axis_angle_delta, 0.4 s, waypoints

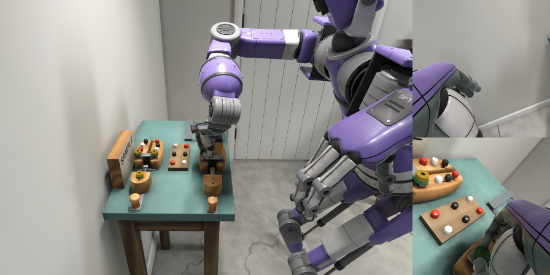R 451 -27 63, 0 0 -100, 38 -93 0, 9, tips 17 30 107, 18 62 108, 6 45 65, -10 42 58. L 269 441 332, 0 0 -100, -98 -18 0, 96, tips 15 12 123, 21 -106 124, 4 -106 125, -13 -107 122. Base. Camera 438 709 573, 1 -85 -52, -100 -1 0

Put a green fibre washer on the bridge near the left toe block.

right position: -0.2 -0.1 -0.2; gripper: 0.0; thumb: 0.0 0.4 -0.3; index: 0.0 -0.5 -0.2; middle: 0.0 0.0 0.0; ring: 0.0 -0.1 0.1
left position: 0.0 0.0 0.0
base: 0.0 0.0 0.0
